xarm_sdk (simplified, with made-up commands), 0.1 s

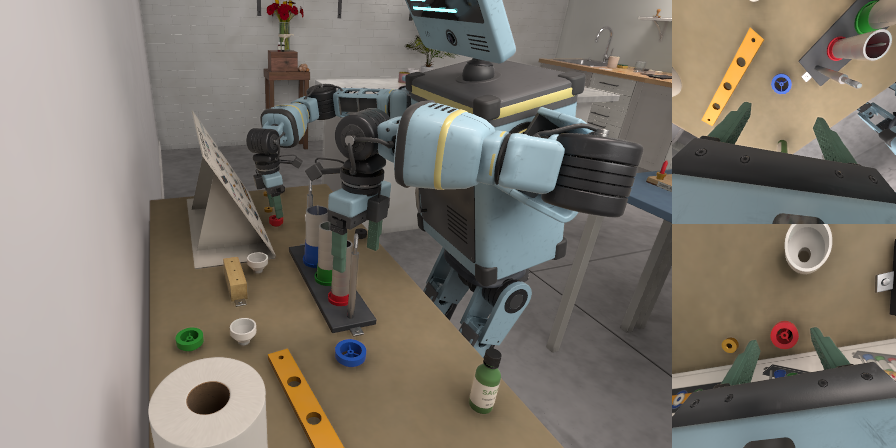R 448 -302 945, -15 0 -99, -2 100 0, 72. L 433 287 1121, -1 0 -100, -85 -53 0, 88. Base. Camera 706 910 1513, -31 -84 -45, -94 33 4
right.set_servo_cartesian([448.1, -302.4, 944.8, -179.9, -8.7, -178.7])
right.set_gripper_position(553)
left.set_servo_cartesian([433.3, 286.9, 1120.9, 179.8, 0.4, -57.7])
left.set_gripper_position(677)
base.move(0.0, 0.0, 0.0)

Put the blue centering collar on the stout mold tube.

right.set_servo_cartesian([448.6, -302.6, 944.9, -180.0, -8.7, -178.7])
left.set_servo_cartesian([435.3, 294.7, 1072.9, 179.9, 0.0, -58.4])
base.move(0.1, 0.0, 0.0)
